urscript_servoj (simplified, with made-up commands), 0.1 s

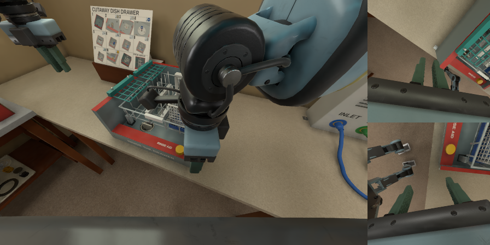R joints 140 19 -87 122 -68 87 15, 332 -24 243, 0 1 -100, 100 -4 0, 71. L joints 138 44 -91 61 96 -108 19, 597 404 310, -1 0 -100, 3 -100 0, 16. Torso joints 383. Base. Camera 200 0 501, 65 0 -76, 0 -100 0
right: servoj([2.4427, 0.3328, -1.5234, 2.1209, -1.1917, 1.5202, 0.2580])
right: rq_move(91)
left: servoj([2.4150, 0.7766, -1.5872, 1.0692, 1.6825, -1.8906, 0.3353])
left: rq_move(218)
set_torso([0.383])
set_base([0.000, 0.000, 0.0000])

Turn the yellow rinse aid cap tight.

halt
